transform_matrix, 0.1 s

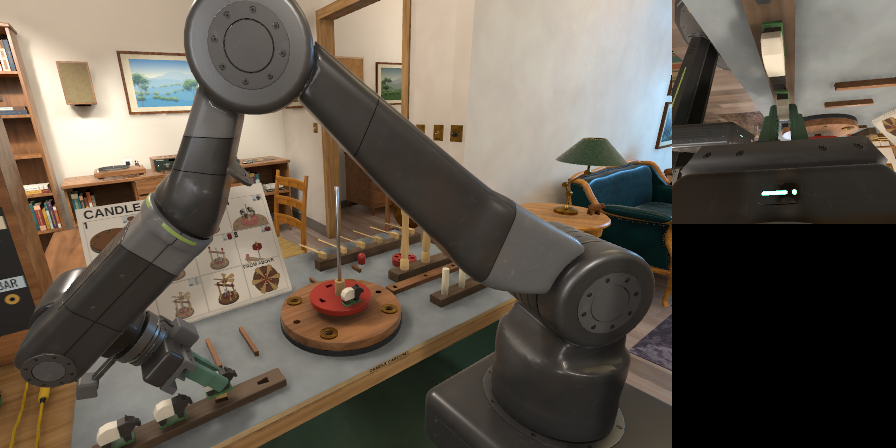R 365 376 929, -1 -63 -78, 100 0 -1, 14. Base. Camera -129 443 1319, 82 -49 -31, -53 -85 -4
matrix: -0.002 1.000 -0.006 0.365 0.779 -0.002 -0.626 0.376 -0.626 -0.006 -0.779 0.929; gripper: 0.014
base: 0.000 0.000 0.000

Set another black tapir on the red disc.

matrix: 0.045 0.998 -0.045 0.372 0.777 -0.063 -0.626 0.359 -0.627 -0.007 -0.779 0.947; gripper: 0.000
